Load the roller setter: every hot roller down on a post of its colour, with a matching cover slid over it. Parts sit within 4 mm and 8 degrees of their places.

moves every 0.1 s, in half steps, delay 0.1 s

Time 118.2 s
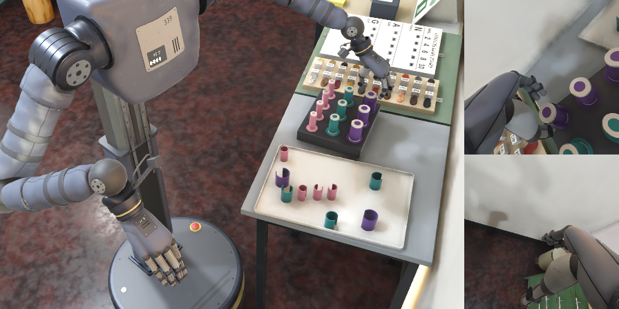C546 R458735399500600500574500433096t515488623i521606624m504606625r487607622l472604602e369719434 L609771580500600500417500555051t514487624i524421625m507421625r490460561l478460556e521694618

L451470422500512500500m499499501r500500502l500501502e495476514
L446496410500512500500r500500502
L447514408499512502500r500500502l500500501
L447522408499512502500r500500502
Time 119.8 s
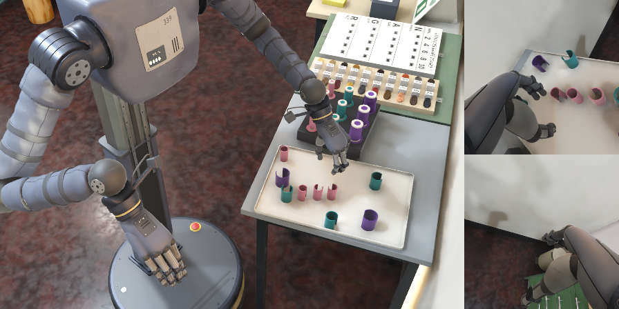C546 R458735399500600500574500433096t515488623i521606624m504606625r487607622l472604602e369719434 L563781505500600500441500581051t515486624i524421625m506420626r490460566l478461559e514721597

L468512447498508499500
L482506474
L493502492499502502500
hold
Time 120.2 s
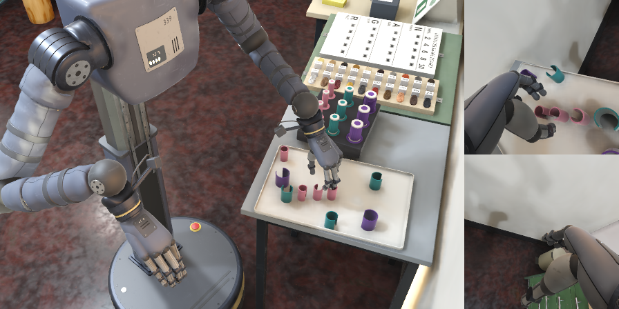C546 R458735399500600500574500433096t515488623i521606624m504606625r487607622l472604602e369719434 L557783495501600500445500583051t515486624i524421625m506420626r490460566l478461559e512727588

hold
hold
hold
L502526501t500495500i500505500m500506500
L502550501
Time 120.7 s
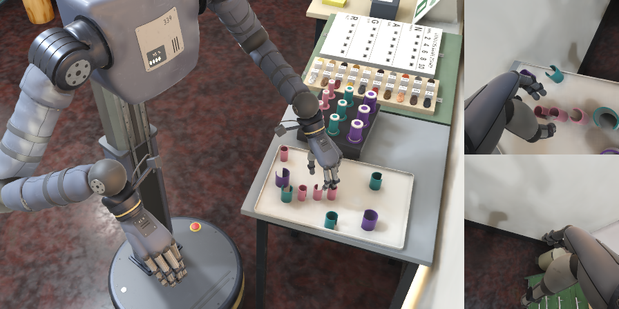C546 R458735399500600500574500433096t515488623i521606624m504606625r487607622l472604602e369719434 L557783495500600500445500584051t515486624i524421625m506420626r490460566l478461559e512726588

L500554500t500495500i500505500m500506500
L500542500t500496500i500505500m500506500
L500524500t500496500i500505500m500506500
L500508500t500496500i500505500m500506500
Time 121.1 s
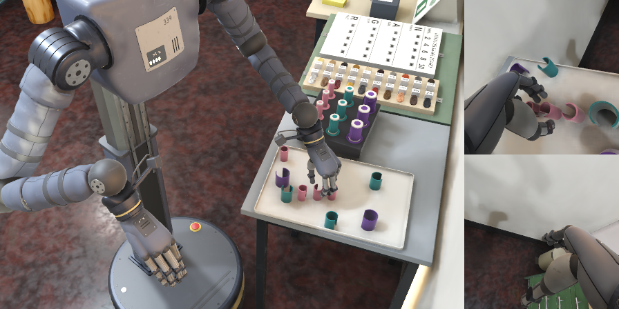C546 R458735399500600500574500433096t515488623i521606624m504606625r487607622l472604602e369719434 L557794495500600500445500584037t515480624i524428625m506429626r490460566l478461559e511728586

Lt500496500i500505500m500506500
Lt500496500i500505500m500506500
Lt500495500i500505500m500506500
Lt500495500i500506500m500506500
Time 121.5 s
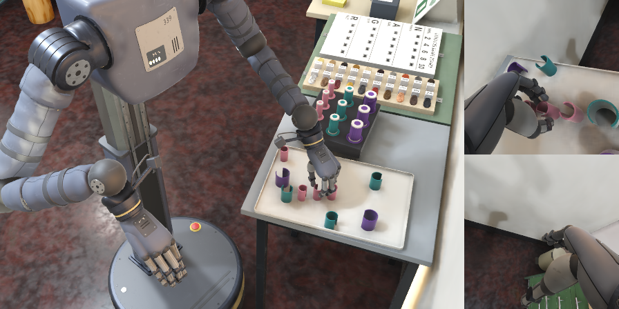C546 R458735399500600500574500433096t515488623i521606624m504606625r487607622l472604602e369719434 L557794495500600500445500584026t515476624i524433626m506436626r490460566l478461559e511728586

Lt499500500i500506500m500501499
L500498500t500498500i500501500m500502499
L500482500t501486496i499505498m500507497r500500499l501500499
L500460503500498500500t503474492i498509496m500512495r500500497l501500497
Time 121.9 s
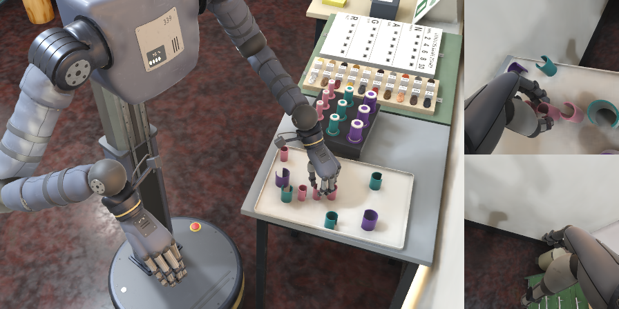C546 R458735399500600500574500433096t515488623i521606624m504606625r487607622l472604602e369719434 L557794495500600500445500584022t515475625i524438626m506438626r490460566l478461559e511728586

L501436511500494500500t503471490i498512496m500514494
L504420524500488500500i498513496r500500497l501500497
L510418546500482500500t502471490i497514495m499515493r500500497
L515426569502478501500t503469488i497515494m498517492l501500498
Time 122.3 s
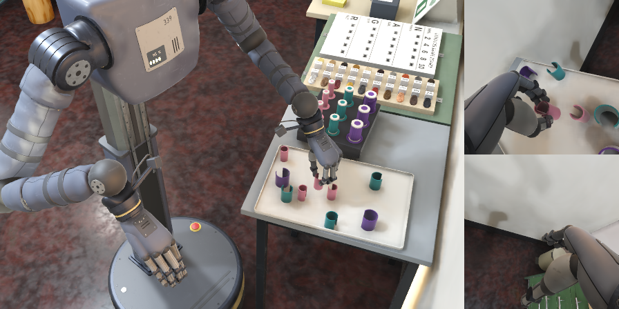C546 R458735399500600500574500433096t515488623i521606624m504606625r487607622l472604602e369719434 L558781497500600499441501581019t516472624i524438625m507438626r490460563l479461556e511726590

L517442586502478501500r500500497l500500498
L519458596500478500500l500500498e474462566
L520472601500478500500r500499497l500500498
L522480603500478500500
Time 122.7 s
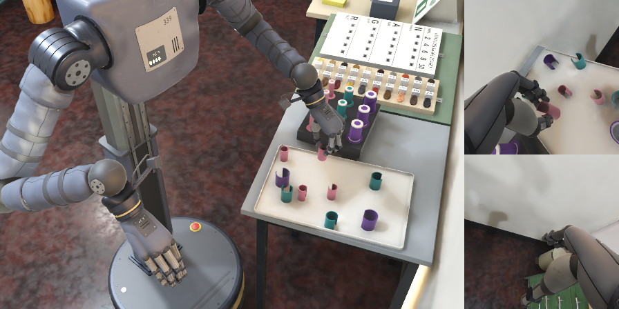C546 R458735399500600500574500433096t515488623i521606624m504606625r487607622l472604602e369719434 L562768518500600499427500569018t516472624i524438625m505440625r490460559l479461553e505716607

L523484604502478501500
L522486606502476501500i497516494m501515493r499499499l500499499
L522488606501478498500
L522488606501478498500
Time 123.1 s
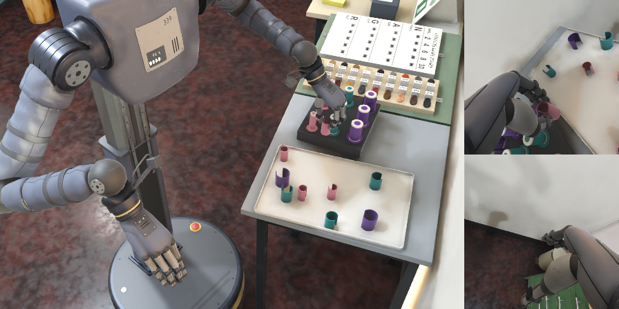C546 R458735399500600500574500433096t515488623i521606624m504606625r487607622l472604602e369719434 L567764540500600500417500555018t516472624i524438625m506439626r490459557l479460552e497706619

L522488606500478500500t502469488r500499499l500499499
L521488604502478501500
L522488606502478501500
L523486604501476498500e452496503
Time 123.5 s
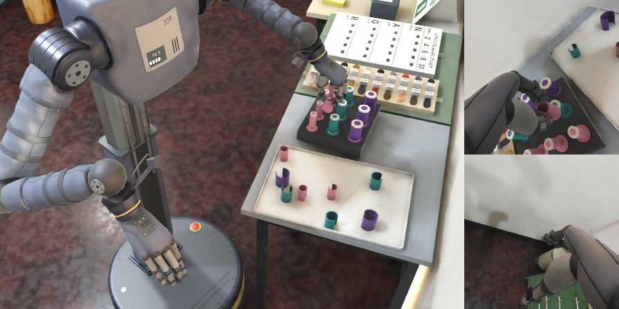C546 R458735399500600500574500433096t515488623i521606624m504606625r487607622l472604602e369719434 L572761563500600500409500541019t516472624i524438625m507439626r490458556l478459551e489698625

L523486604501476498500e445524486
L521490604500478500500e454532477
L521498604500478500500e471524482
L520508599502478501500e486512492
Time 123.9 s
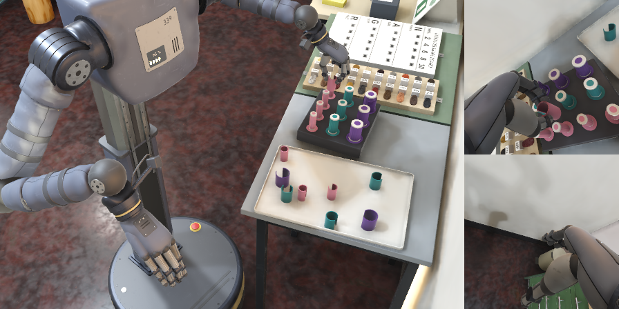C546 R458735399500600500574500433096t515488623i521606624m504606625r487607622l472604602e369719434 L576759583500600500404500527019t516472624i524438625m507439626r490458556l478459551e481701623

L517524573502480501500
L511534544501484498500
L504524518
L499508504
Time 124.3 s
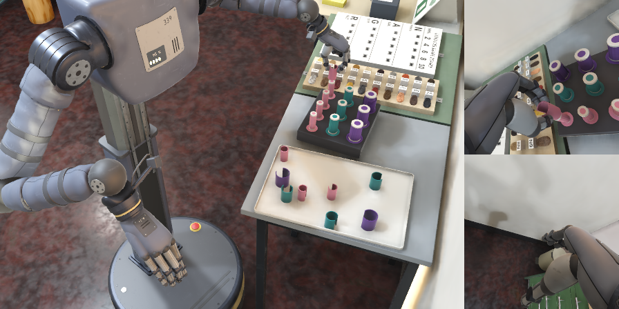C546 R458735399500600500574500433096t515488623i521606624m504606625r487607622l472604602e369719434 L580763599500600500401500513019t516472624i524438625m507439626r490458556l478459551e479704621

hold
hold
L502506501
L503512502503500500500
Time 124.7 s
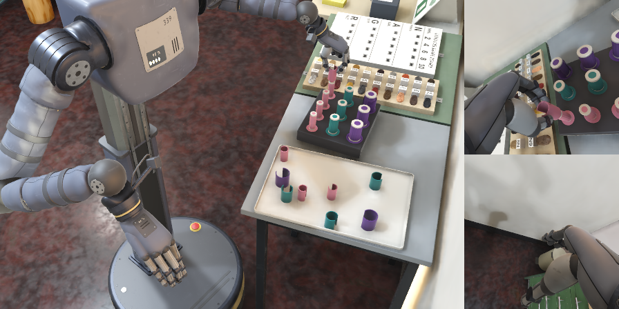C546 R458735399500600500574500433096t515488623i521606624m504606625r487607622l472604602e369719434 L580764600500600500401500512019t516472624i524438625m507439626r490458556l478459551e478705620

L502516501
L500518500
L500522500
L500526500
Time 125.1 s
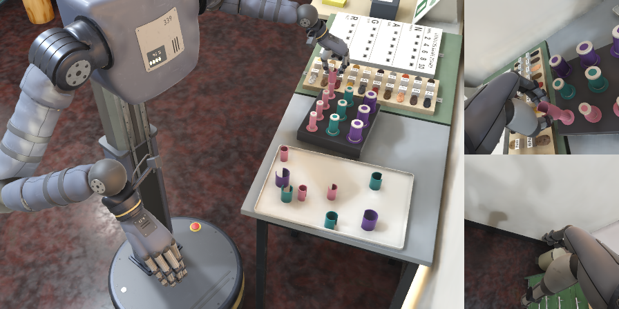C546 R458735399500600500574500433096t515488623i521606624m504606625r487607622l472604602e369719434 L580768600501600501401501512019t516472624i524438625m507439626r490458556l478459551e479707619

L499536502
L499546502
L499550502
L499548502
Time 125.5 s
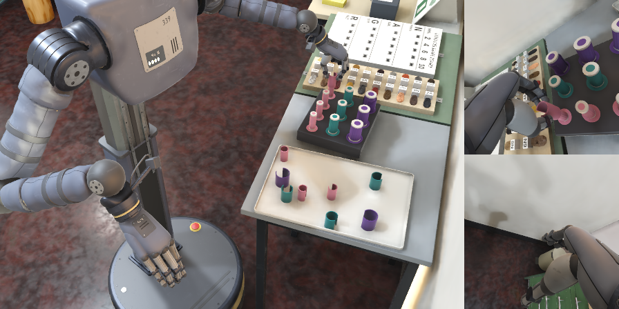C546 R458735399500600500574500433096t515488623i521606624m504606625r487607622l472604602e369719434 L580773600501600501401501512019t515472624i524438625m507439626r490458556l478459551e479708618

L499548502
L499546502
L499542502
L499536502
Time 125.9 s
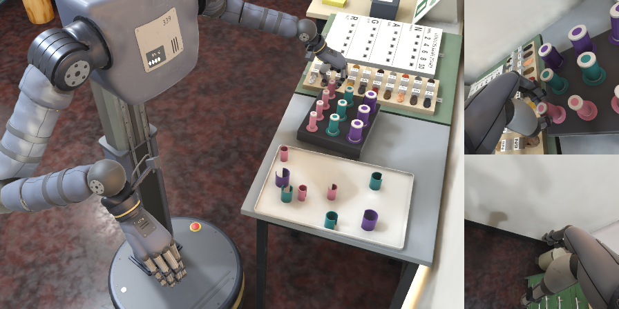C546 R458735399500600500574500433096t515488623i521606624m504606625r487607622l472604602e369719434 L580781600501600501401501512019t515472624i524438625m507439626r490458556l478459551e481712615

L499526502
Lt504468488i498514495r500499499l500499500
hold
hold
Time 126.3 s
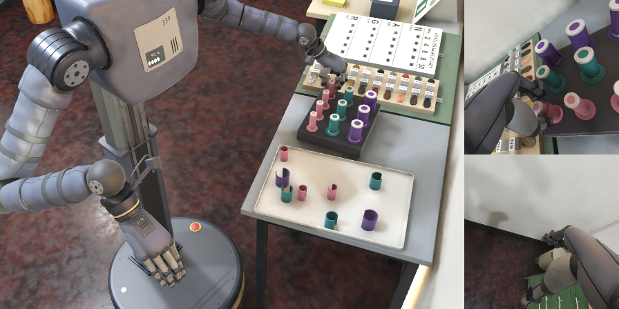C546 R458735399500600500574500433096t515488623i521606624m504606625r487607622l472604602e369719434 L580783600502600501401501512019t515473624i524439625m507439625r490457556l478458551e481712615

L499510502499496502500t502475492i498510497m499512495
L499502502t500491498i499503499m500504499
L499500502499496502500t500501500i500499500m500499500
L497498500t500502500i500498500m500498500
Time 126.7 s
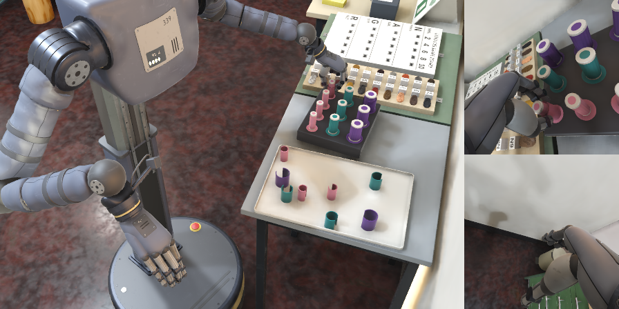C546 R458735399500600500574500433096t515488623i521606624m504606625r487607622l472604602e369719434 L580783600501600501400501510021t515474625i525438625m507438626r490457556l478458551e480713614

L497496500t500503500i500497500m500497500
L500490500t500504500i500496500m500496500
L500472500t500510500i499489500m500486499r500502504l500501501
L500454497t500516500i499481500m500480499l501503504
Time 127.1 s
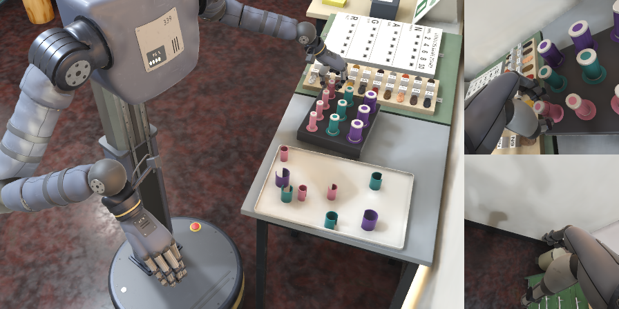C546 R458735399500600500574500433096t515488623i521606624m504606625r487607622l472604602e369719434 L580781600501600501400501509029t515478625i525434625m507434626r490457556l478458551e480712614

L494432488i499483500m500483500r500502507l501502506
L487420475t500507500l501501503
L470438447r500500504l500500502
L457468419500498500500r500500502l500500502
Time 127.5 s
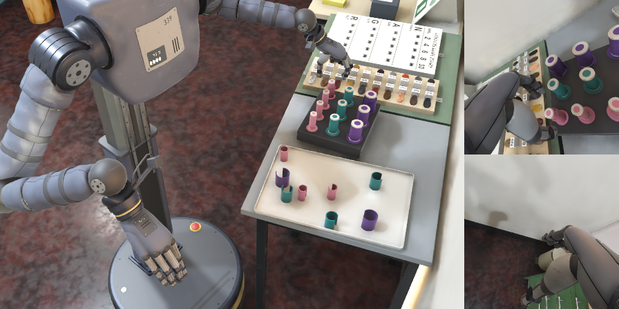C546 R458735399500600500574500433096t515488623i521606624m504606625r487607622l472604602e369719434 L578767596501600501400501509062t515492625i524415625m507415626r490460563l479460556e477709617

L451494404r500500502
L450510401499498502500r500500502
L449518402499498502500l501500502
L449520402
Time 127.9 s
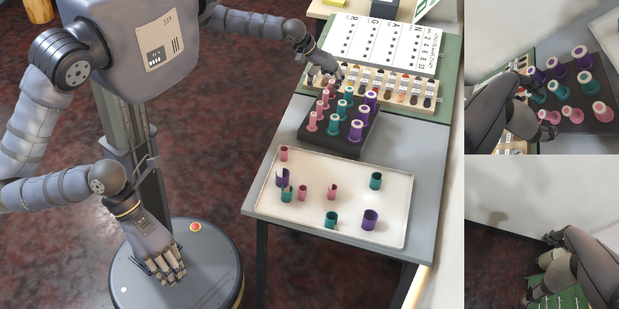C546 R458735399500600500574500433096t515488623i521606624m504606625r487607622l472604602e369719434 L566767573501600501400501507062t515492625i524415625m507414626r490460566l478461558e467718607

L449520402500498500500e474530452
L449520402e483518467
L451518404499498502500e495512481
L451520404e507508491
